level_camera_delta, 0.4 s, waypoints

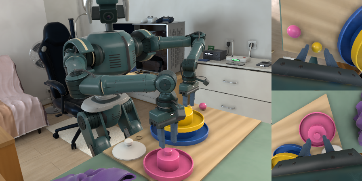R 85 421 702, 1 100 1, -84 2 -55, 40. L 244 476 1131, 0 100 1, -69 0 -73, 52. Base. Camera 526, -2 32 95, 100 5 0

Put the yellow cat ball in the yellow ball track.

R500500500 L500520500500500499460 B500500500
